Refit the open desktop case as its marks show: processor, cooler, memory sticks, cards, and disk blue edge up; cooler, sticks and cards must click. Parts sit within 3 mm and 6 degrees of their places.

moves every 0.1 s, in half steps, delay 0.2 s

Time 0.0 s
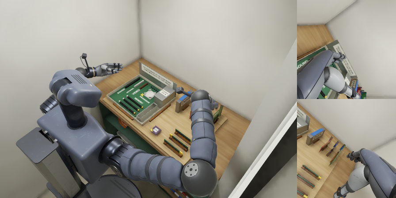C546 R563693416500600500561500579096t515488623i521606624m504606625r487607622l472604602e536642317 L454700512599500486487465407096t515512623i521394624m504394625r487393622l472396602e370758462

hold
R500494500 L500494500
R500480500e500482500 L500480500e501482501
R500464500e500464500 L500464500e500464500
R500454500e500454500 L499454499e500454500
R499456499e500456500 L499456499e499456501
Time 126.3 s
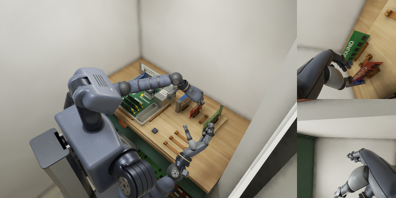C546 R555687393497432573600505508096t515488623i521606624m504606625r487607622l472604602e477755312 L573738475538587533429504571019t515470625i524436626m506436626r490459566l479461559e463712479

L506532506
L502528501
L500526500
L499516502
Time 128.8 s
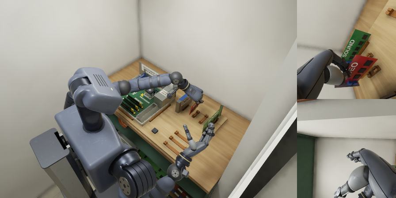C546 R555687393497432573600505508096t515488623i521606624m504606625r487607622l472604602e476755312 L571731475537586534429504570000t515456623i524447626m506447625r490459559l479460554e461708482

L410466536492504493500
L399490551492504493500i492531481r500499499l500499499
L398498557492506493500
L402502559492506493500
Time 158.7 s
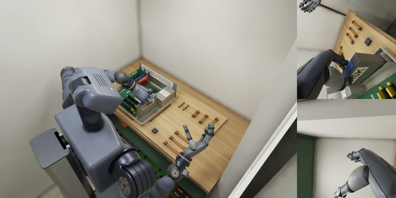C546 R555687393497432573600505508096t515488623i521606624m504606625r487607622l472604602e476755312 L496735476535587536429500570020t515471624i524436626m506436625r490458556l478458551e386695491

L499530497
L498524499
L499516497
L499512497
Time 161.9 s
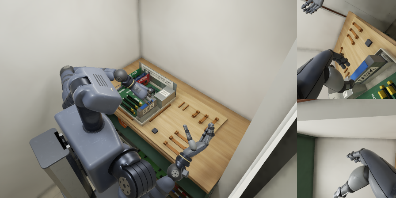C546 R555687393497432573600505508096t515488623i521606624m504606625r487607622l472604602e476755312 L493728475534588534429499571038t515480624i524427626m506427625r490460566l479461560e381688490

L414494485490500510500
L434498487491500508500
L460500493
L482500499
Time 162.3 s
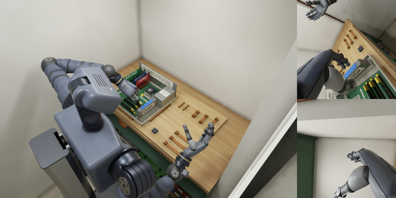C546 R554687393497432573600505508096t515488623i521606624m504606625r487607622l472604602e476755312 L473725471528592528429500571038t515480624i524427626m506427625r490460566l479461560e366667480

hold
hold
hold
hold
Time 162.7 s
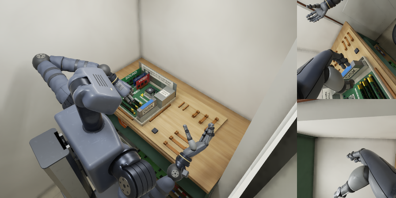C546 R555687393497432573600505508096t515488623i521606624m504606625r487607622l472604602e476755312 L470725471527593527429500571038t515480624i524427626m506427625r490460566l479461560e365663478

hold
hold
hold
hold
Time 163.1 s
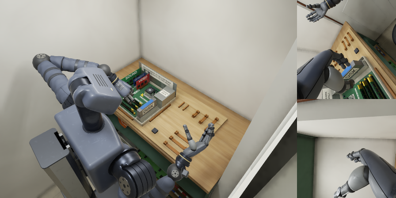C546 R555687393497432573600505508096t515488623i521606624m504606625r487607622l472604602e476755312 L470725471527593527429500571038t515480624i524427626m506427625r490460566l479461560e365664478

hold
hold
hold
hold
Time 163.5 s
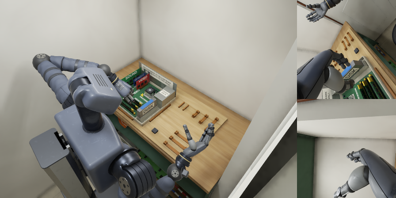C546 R555687393497432573600505508096t515488623i521606624m504606625r487607622l472604602e476755312 L470725471527593527429500571038t515480624i524427626m506427625r490460566l479461560e365664478

done
